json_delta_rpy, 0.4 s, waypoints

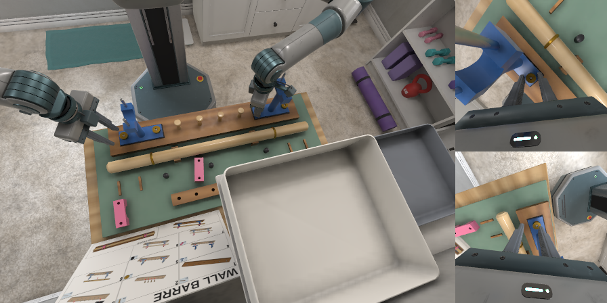R 516 -214 109, 1 19 -98, -91 40 7, 39. L 498 316 64, 0 17 -98, 82 -57 -10, 35. Base. Camera 838 16 772, -27 18 -95, 25 96 11

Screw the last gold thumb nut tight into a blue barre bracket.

{"right": {"position": {"x": 66.0, "y": -86.1, "z": 14.6}, "rotation": {"roll": 4.7, "pitch": -4.2, "yaw": 10.0}}, "left": {"position": {"x": -0.5, "y": -0.2, "z": 0.4}, "rotation": {"roll": -4.8, "pitch": -8.7, "yaw": 59.8}}}
